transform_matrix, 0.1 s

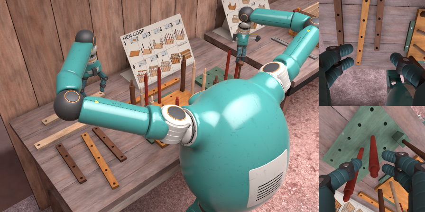R 388 -420 222, 0 0 -100, -79 62 0, 29, tips 0 -24 146, 12 23 146, -12 23 146. L 415 343 324, 0 1 -100, 9 -100 -1, 56, tips 0 37 146, 12 -36 147, -12 -36 147. Base. Camera -633 702 1179, 64 -41 -65, -54 -84 -1
right matrix: -0.617 -0.787 0.004 0.388 -0.787 0.617 0.000 -0.420 -0.002 -0.003 -1.000 0.222; gripper: 0.029; thumb: 0.000 -0.024 0.146; index: 0.012 0.023 0.146; middle: -0.012 0.023 0.146
left matrix: 0.996 0.089 0.001 0.415 0.089 -0.996 0.011 0.343 0.002 -0.010 -1.000 0.324; gripper: 0.056; thumb: 0.000 0.037 0.146; index: 0.012 -0.036 0.147; middle: -0.012 -0.036 0.147
base: 0.000 0.000 0.000

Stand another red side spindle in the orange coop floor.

right matrix: -0.618 -0.786 0.004 0.388 -0.786 0.618 0.000 -0.421 -0.002 -0.003 -1.000 0.221; gripper: 0.024; thumb: 0.000 -0.019 0.146; index: 0.012 0.020 0.147; middle: -0.012 0.020 0.147
left gripper: 0.055
